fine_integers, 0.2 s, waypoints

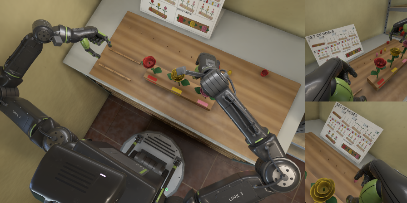R 524 -50 229, -7 25 -97, 97 24 0, 25, tips 15 19 124, 15 75 126, 7 43 74, -9 40 66, -22 40 59. L 418 315 268, -11 -52 -85, -95 30 -7, 31, tips 15 -15 125, 15 -79 126, 6 -44 74, -10 -40 66, -22 -39 59. Base. Camera 231 -142 1017, 12 22 -97, 49 -86 -14
52369,-4986,22945,-17971,-23062,-2339,2508,1532,1889,12394,1529,7461,12559,662,4334,7400,-948,4044,6570,-2156,3957,5914,41804,31514,26834,15647,-21768,5251,3100,1474,-1511,12466,1482,-7853,12566,644,-4368,7434,-979,-3982,6583,-2174,-3942,5918,0,0,0

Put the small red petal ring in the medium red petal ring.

58273,-12727,20064,-19427,-22044,-2626,2528,1543,1868,12396,1531,7466,12557,663,4347,7336,-948,4044,6511,-2142,3958,5920,41828,31513,26854,15625,-21806,5196,3097,1471,-1520,12467,1484,-7860,12567,645,-4369,7444,-982,-3974,6584,-2157,-3943,5924,-10,17,3
